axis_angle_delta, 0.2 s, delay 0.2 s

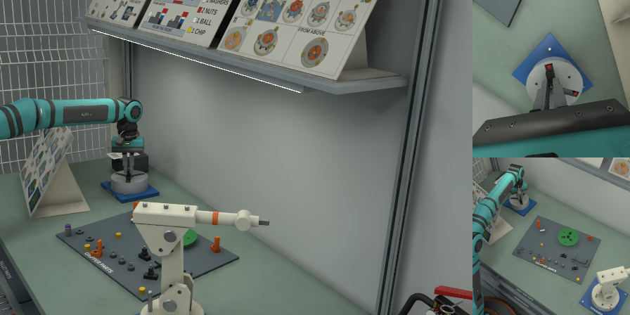R 828 -42 95, 0 0 -100, -66 75 0, 9. Base. Camera -455 -1405 797, 78 54 -33, 58 -81 4

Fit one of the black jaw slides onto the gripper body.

position: -0.1 0.1 -0.6; rotation: -0.04 -1.00 0.01 0.3; gripper: 0.0
base: 0.0 0.0 0.0
